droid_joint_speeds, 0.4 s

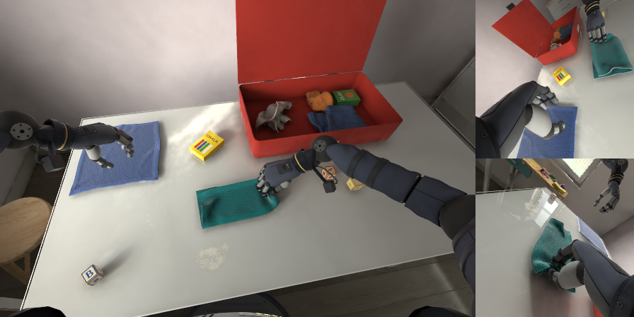R joints 45 39 -70 82 106 -58 -80, 460 -101 18, -3 17 -98, -19 97 17, 2, tips 17 42 122, 21 59 125, 4 59 125, -12 54 122, -28 56 109. L joints 50 78 -65 107 96 -41 -28, 488 322 167, 5 -5 -100, -69 73 -7, 40, tips 15 -19 124, 21 -74 126, 4 -74 125, -13 -75 122, -28 -76 109. Torso joints 704. Base. Head 0 54. Camera 124 0 666, 59 0 -81, 0 -100 0

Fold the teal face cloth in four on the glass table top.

[0.14, 0.02, -0.07, 0.26, -0.20, 0.00, 0.40, 1.00, 0.000, 0.000, 0.000, -0.001, -0.003, 0.000, 0.001, -0.003, 0.000, 0.000, 0.000, 0.000, 0.000, -0.002, 0.000, 0.00, 0.00, 0.00, 0.00, 0.00, 0.00, 0.00, 0.58, 0.000, 0.000, 0.000, 0.000, 0.000, 0.000, 0.000, 0.000, 0.000, 0.000, 0.000, 0.000, 0.000, 0.000, 0.000, 0.000, 0.000, 0.000, 0.000, 0.00, 0.00]
